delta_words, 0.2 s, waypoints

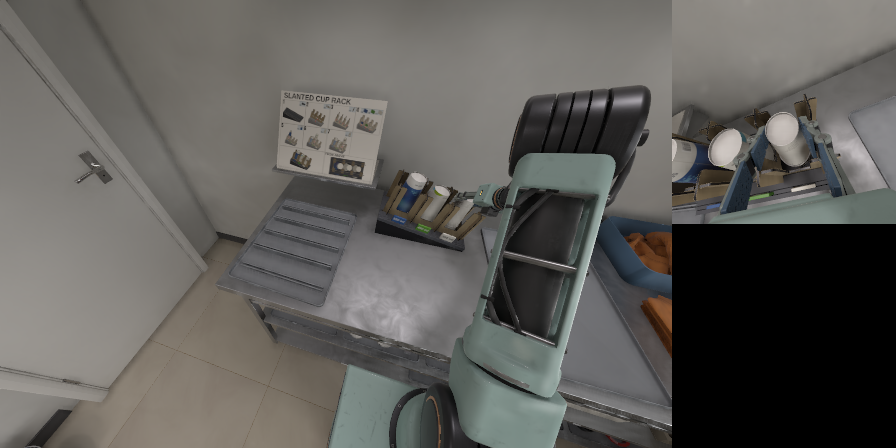R 474 527 612, 4 67 74, 93 24 -27, 53. Base. Head 17 47. Camera 1570, 0 73 68, 100 0 0

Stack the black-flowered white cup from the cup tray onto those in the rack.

R left 2 down 11 away 3 tipaway 0 close 9 B500500500
